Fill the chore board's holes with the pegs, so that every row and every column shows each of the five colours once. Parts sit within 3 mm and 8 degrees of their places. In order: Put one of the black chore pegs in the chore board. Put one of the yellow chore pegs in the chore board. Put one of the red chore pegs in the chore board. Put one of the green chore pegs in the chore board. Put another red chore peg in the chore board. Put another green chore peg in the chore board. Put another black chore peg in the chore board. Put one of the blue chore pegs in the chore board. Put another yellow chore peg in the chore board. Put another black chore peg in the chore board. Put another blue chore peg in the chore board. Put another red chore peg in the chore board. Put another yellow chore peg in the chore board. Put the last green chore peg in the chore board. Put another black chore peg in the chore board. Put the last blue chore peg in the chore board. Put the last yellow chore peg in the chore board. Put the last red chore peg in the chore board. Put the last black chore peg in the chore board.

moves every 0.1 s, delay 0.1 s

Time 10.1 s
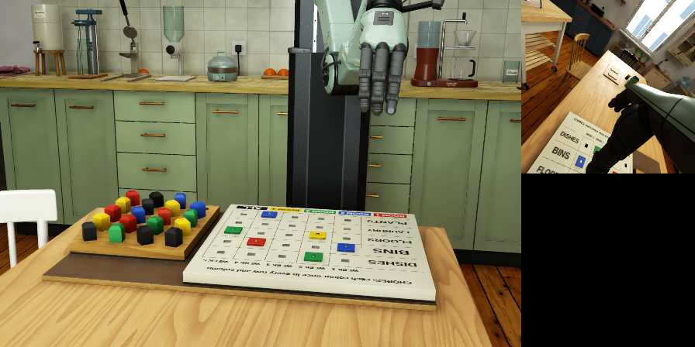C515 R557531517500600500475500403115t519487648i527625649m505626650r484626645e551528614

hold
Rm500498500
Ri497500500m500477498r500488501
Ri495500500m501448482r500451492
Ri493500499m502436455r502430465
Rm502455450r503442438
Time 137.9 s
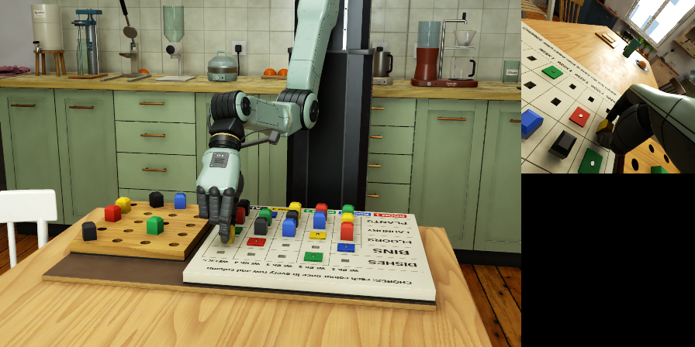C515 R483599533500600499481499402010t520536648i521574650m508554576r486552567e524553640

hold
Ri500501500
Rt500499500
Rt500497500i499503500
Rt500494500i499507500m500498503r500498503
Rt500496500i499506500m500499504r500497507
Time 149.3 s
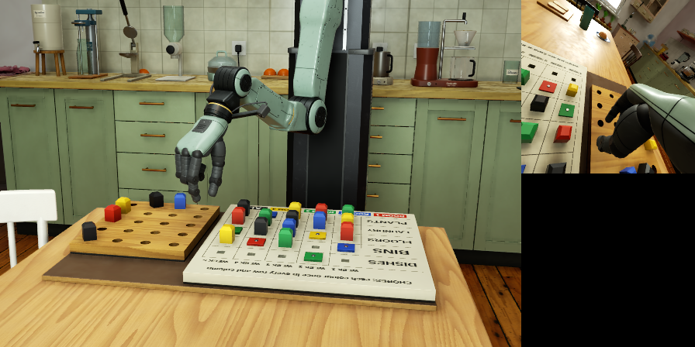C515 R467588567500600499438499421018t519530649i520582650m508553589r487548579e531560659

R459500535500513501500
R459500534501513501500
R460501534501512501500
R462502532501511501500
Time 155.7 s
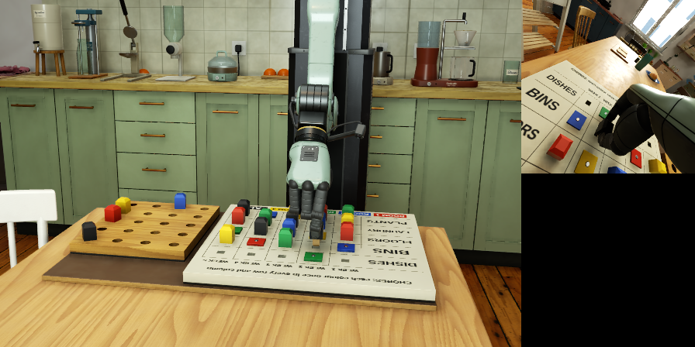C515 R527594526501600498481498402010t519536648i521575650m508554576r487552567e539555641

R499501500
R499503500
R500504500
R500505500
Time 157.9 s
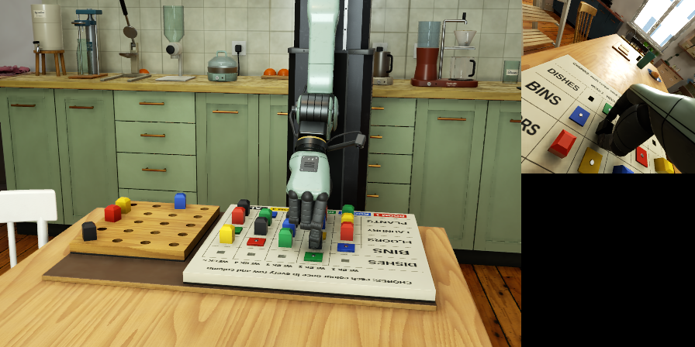C515 R527599526500600499481499402013t519534648i521577650m508554576r487552567e539556641

hold
Rt500498500m500499503r500499503
Ri500502500m500499507r500499506
R500498500m500500507r500499506
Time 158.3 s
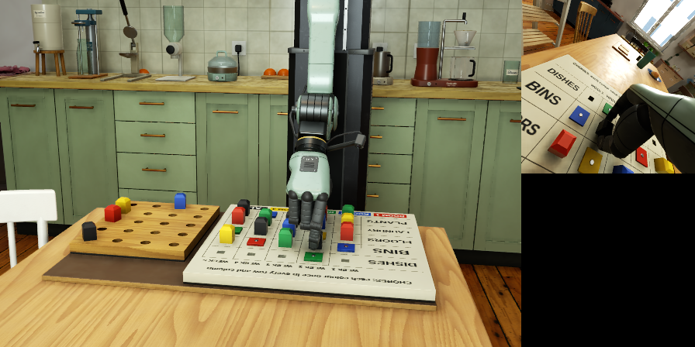C515 R527599526500600499481499402018t519530648i520581650m508554578r487551569e539556641

R500494500i500501500m499501505r500499506
R500487500m499501504r500498505
R500479500r500498505
R492477507m500500503
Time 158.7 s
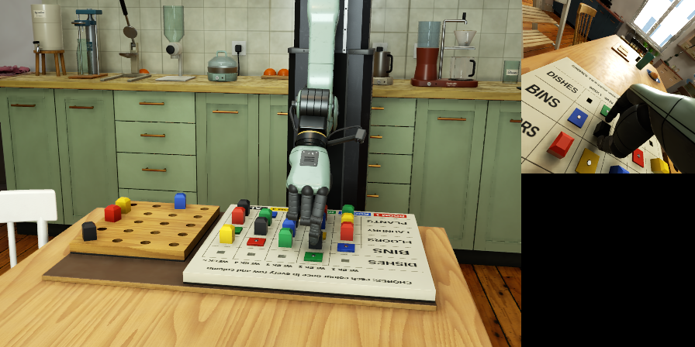C515 R527595526500600499481499402019t519531648i520582650m508554585r487549577e539556641

R476481520501498500500
R464489530501496499500m500500502r500500501
R460495534500496499500
R459499535500496500500m500499502
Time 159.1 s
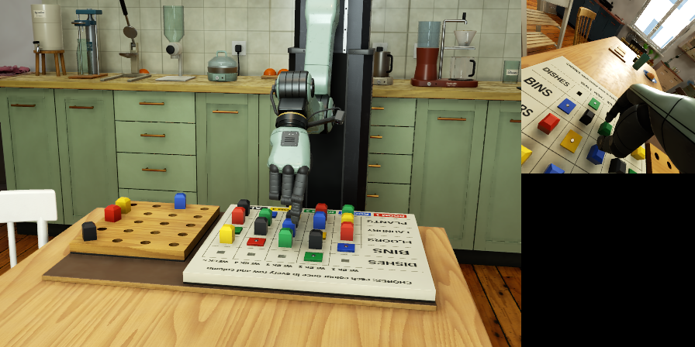C515 R516588536500600499485499401019t519531648i520582650m508554587r487549579e536557645

R459501535500496500500
R459501534501497500500
R459500534501497501500m500500501
R460500534500496501500
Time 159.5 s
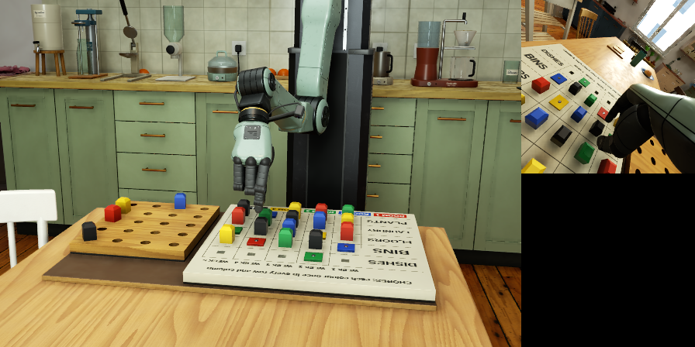C515 R497588551500600499490499400018t519531648i520582650m508553589r487549580e533559654

R460500535500496500500m500500501
R459500535501496500500
R459501534501496500500
R460501534501496500500
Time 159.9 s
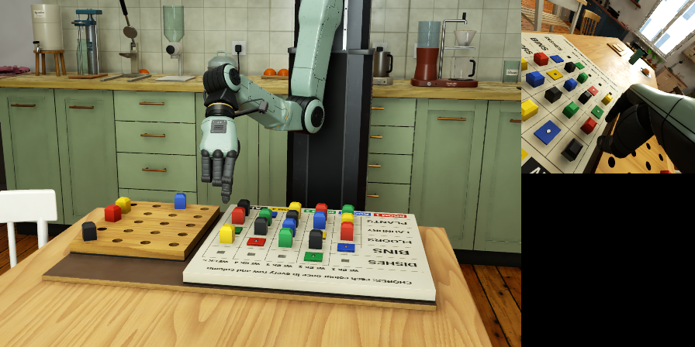C515 R479588567500600498497498400018t519531648i520582650m508553590r487549580e529559659

R460500534501497500500
R460500534501497501500
R460501533501496501500
R467504528500497500500
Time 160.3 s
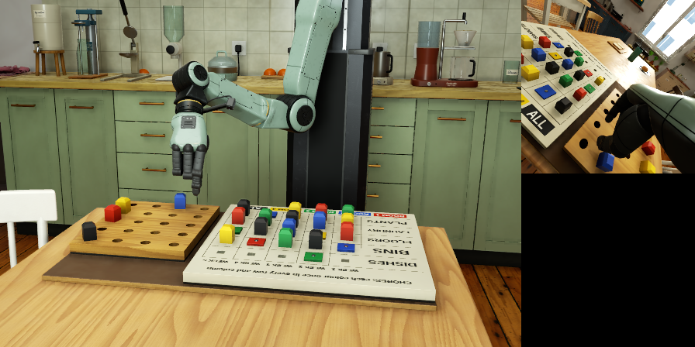C515 R462588582500600498503498400018t519531648i520582650m508553590r487549580e523559661

R477507518500498500500
R488507510
hold
hold
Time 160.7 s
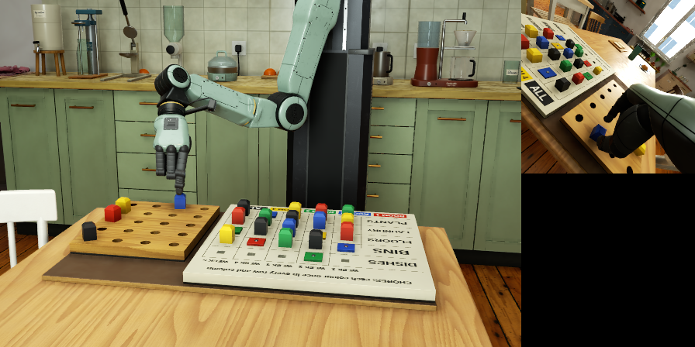C515 R453591590501600498506498400018t519531648i520582650m508553590r487549580e518557662

hold
hold
R500508500
R500516499
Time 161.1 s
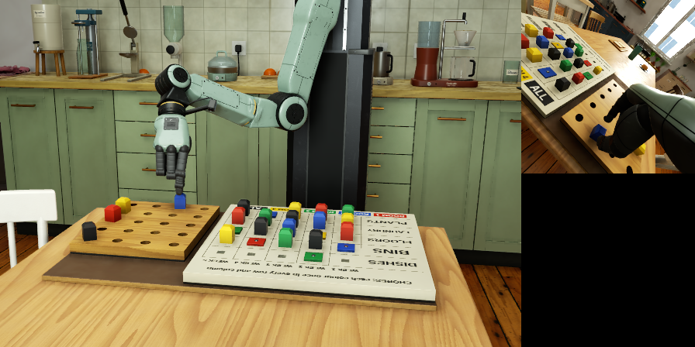C515 R453591589500600498505498400018t519531648i520582650m508553590r487549580e518557661

R500519499
R500518500
R500511501
hold
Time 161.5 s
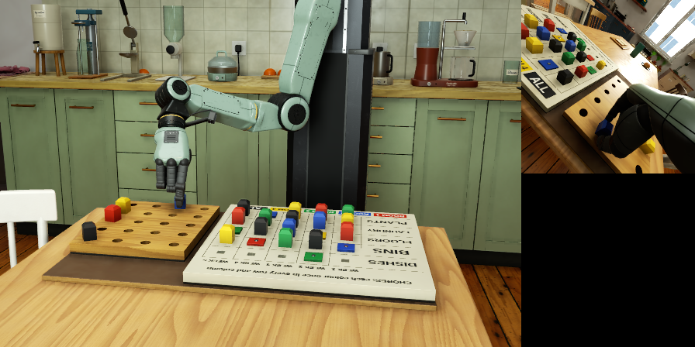C515 R453599589500600498505498400018t519531648i520582650m508553590r487549580e519558662

R500500500
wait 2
Rt500503500i500497500
Rt500504500i500495500
Rt500504500
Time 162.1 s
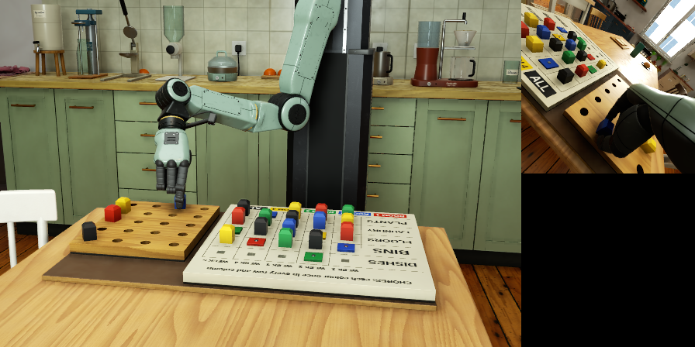C515 R453599589500600498505498400016t519532648i520581650m508553590r487549580e519558662

Rt500503500i500495500
Rt500503500i500495500
Rt500499500i500499500
Rt501505499i501495498m500500499r500500499
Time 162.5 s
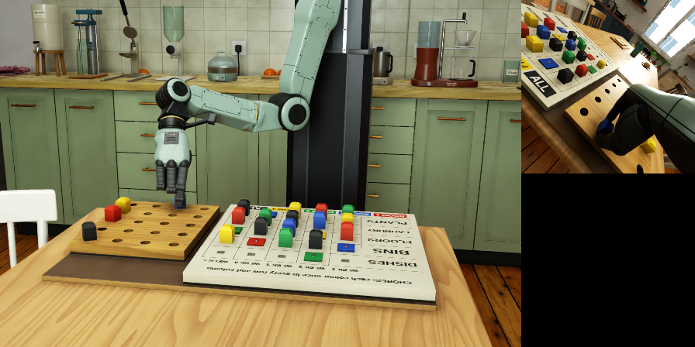C515 R453599589500600498505498400011t519535649i521576651m508553590r487549580e519558662

Rt501511497i502490496m500499496r500500496
Rt501515496i502486496
Rm500500496r500500496
R500497500t502514496m500500496r500500497
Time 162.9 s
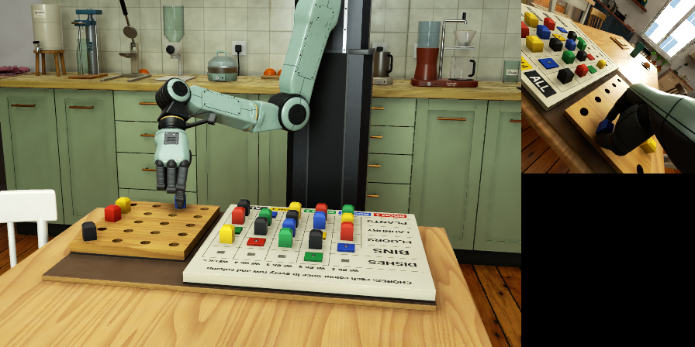C515 R453599589500600498505498400009t519536648i521575649m508552586r487549576e519558662

R500493500m500500496r500500497
R500485500m500500496r500501497
R500476500
R504471492m500500496r500501497
